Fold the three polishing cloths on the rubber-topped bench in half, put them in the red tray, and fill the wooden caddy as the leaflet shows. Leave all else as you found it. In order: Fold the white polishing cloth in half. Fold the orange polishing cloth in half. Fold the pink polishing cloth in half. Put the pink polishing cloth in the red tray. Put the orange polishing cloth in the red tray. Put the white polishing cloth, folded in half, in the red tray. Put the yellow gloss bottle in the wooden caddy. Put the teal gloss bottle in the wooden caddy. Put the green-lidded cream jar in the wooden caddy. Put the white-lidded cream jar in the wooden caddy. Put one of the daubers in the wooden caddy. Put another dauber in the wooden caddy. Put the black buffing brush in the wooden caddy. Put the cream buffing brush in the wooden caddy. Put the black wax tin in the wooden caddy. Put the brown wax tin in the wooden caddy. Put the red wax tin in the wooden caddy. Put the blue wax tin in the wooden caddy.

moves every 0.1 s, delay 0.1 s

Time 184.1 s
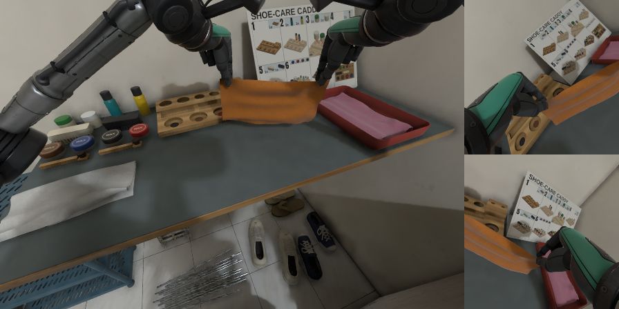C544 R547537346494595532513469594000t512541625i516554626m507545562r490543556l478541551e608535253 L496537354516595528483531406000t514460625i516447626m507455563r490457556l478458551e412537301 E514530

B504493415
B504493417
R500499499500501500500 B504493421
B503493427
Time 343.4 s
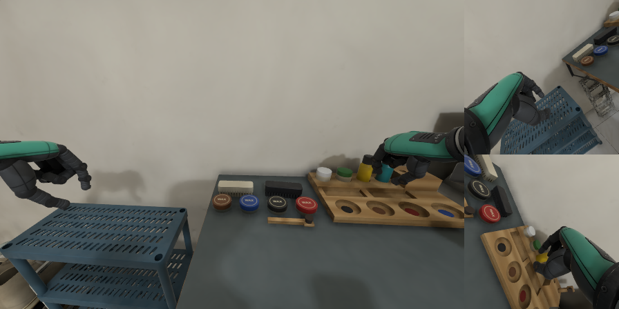C524 R586553336520591537457474587010t515529624i515564625m506543574r490540566l479539559e626541225 L426546316517596522474526407015t515474624i515432625m506457574r490460566l479461560e372533212 E506510

R475502496492508513500
R474503496493508513500
R474504497493508512500
R473505497493508512500
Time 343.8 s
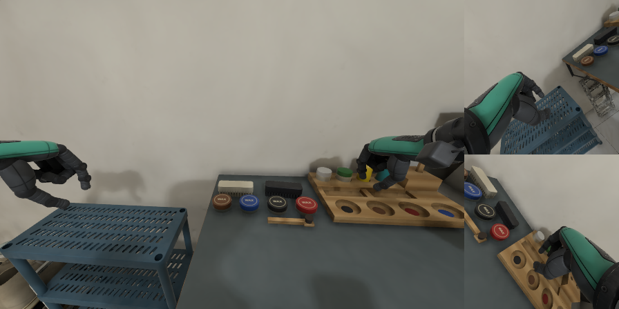C524 R575555334507596526472477593010t515529624i515564625m506543574r490540566l479539559e624541231 L426546316517596522474526407015t515474624i515432625m506457574r490460566l479461560e372533212 E506510

R473504498492508513500
R473505499492508513500
R472505500493509513500
R471507500493509513500
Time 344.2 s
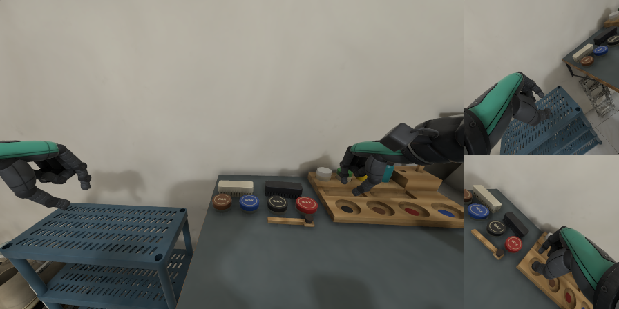C524 R563558333490598515488484598010t515529624i515564625m506543574r490540566l479539559e622541239 L426546316517596522474526407015t515474624i515432625m506457574r490460566l479461560e372533212 E506510

R469508500493508513500e493499516
R466512501493508513500
R463516501493508513500
R465522501492508513500
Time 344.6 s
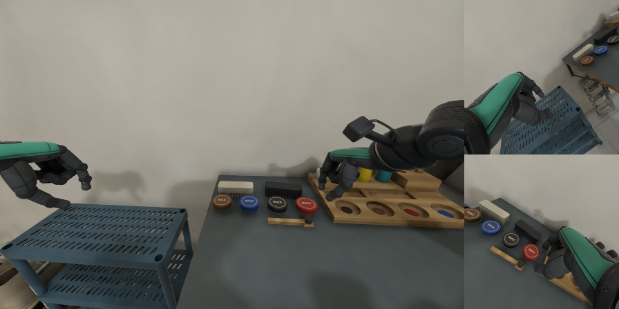C524 R550562333475597509500491600010t515529624i515564625m506543574r490540566l479539559e620541244 L426547316517596522474526407015t515474624i515432625m506457574r490460566l479461560e372533212 E506510

R471523502493507512500
R480525501496505508500
R487525500
R492521499
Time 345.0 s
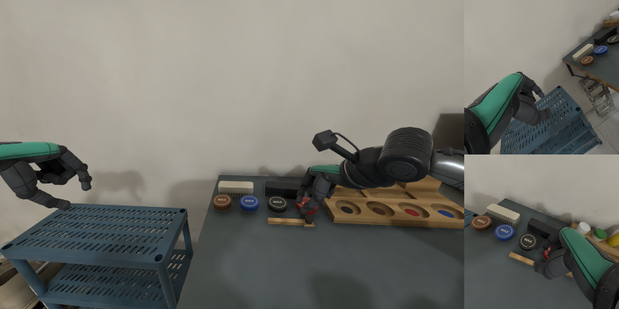C524 R539572334463593504510500600010t515529624i515564625m506543574r490540566l479539559e617546250 L426547316517596522474526407015t515474624i515432625m506457574r490460566l479461560e372533212 E506510

R495516500500500500500
R498509500
hold
hold
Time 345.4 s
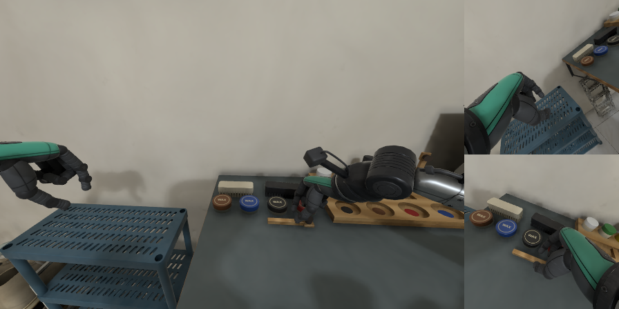C524 R538577334463593504510500600010t515529624i515564625m506543574r490540566l479539559e616548250 L426547316517596522474526407015t515474624i515432625m506457574r490460566l479461560e372533212 E506510

hold
R501501500
R501503500
R501505500
R501506500e501498499
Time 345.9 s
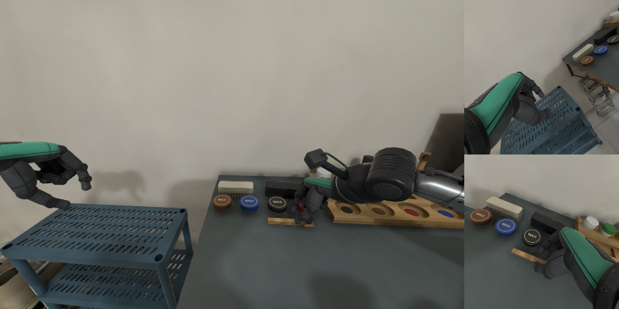C524 R538578334463593504510500600010t515529624i515564625m506543574r490540566l479539559e616548250 L426547316517596522474526407015t515474624i515432625m506457574r490460566l479461560e372533212 E506510

R501507500
R500507500
R500507499
R500507499
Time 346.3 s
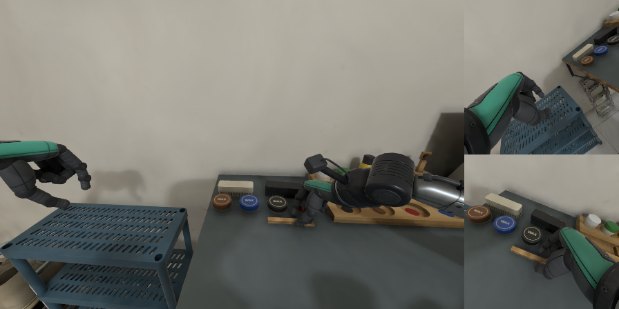C524 R538581334463593504510500600010t515529624i515564625m506543574r490540566l479539559e617548249 L426546316517596522474526407015t515474624i515432625m506457574r490460566l479461560e372533212 E506510

R501506500
R500504500
R500502500
hold
Rr499501500
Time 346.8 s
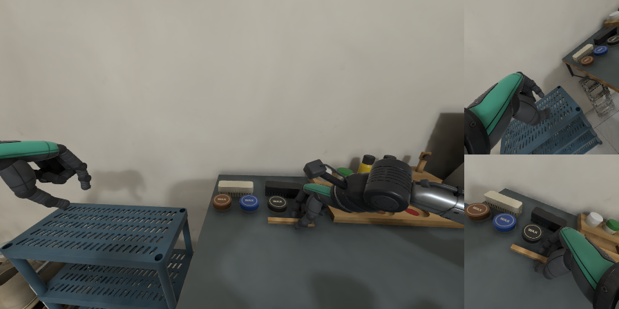C524 R538582334463593504510500600010t515529624i515564625m506543574r490540566l478539559e617548249 L426546316517596522474526407015t515474624i515432625m506457574r490460566l479461560e372533212 E506510

Rt500500501
hold
Rt500504500i500495500
Rt500505500
Rt500506500i501495500
Ri501495500
Rt500507499i501495500
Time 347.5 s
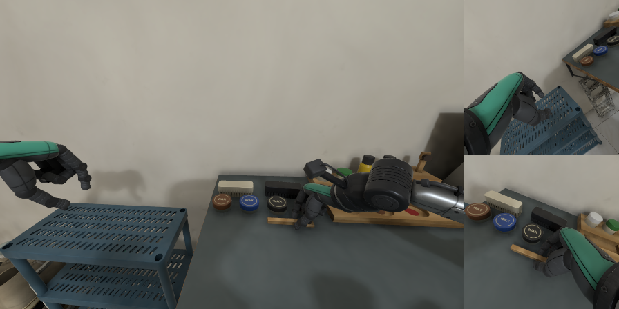C524 R538582334463593504510500600005t515531625i516559626m506543574r490540566l478540559e617548249 L426546316517596522474526407015t515474624i515432625m506457574r490460566l479461560e372533212 E506510

Rt500508499i500495500
Rt500509499i500494500
Rt500507498i500496499
Rt501512496i502491496m500500498r500500498l501500498
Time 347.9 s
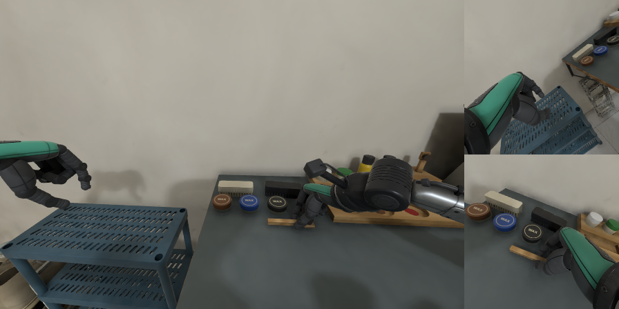C524 R538582334463593504510500600003t515532626i516556627m506543574r490540566l478540559e617548250 L426546316517596522474526407015t515474624i515432625m506457574r490460566l479461560e372533212 E506510

Rt502518494i503486494m500500497r500500497
Rt502519494m500500497l501500497
Rt501519494i502486495m500500497r500500497
Rm500500497r500500497l501500498
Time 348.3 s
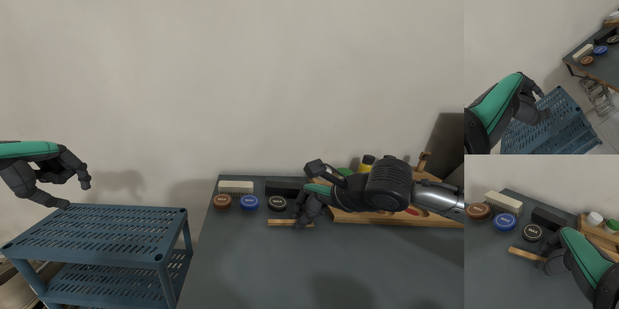C524 R538582334463593504510500600001t515533625i517555626m506543571r490540563l479540557e617548249 L426546316517596522474526407015t515474624i515432625m506457574r490460566l479461560e372533212 E506510

Rm500500497l500500498
Ri502486494m500500497r500500497l500500498
hold
Rt502518494m500500497r500501497l500501498
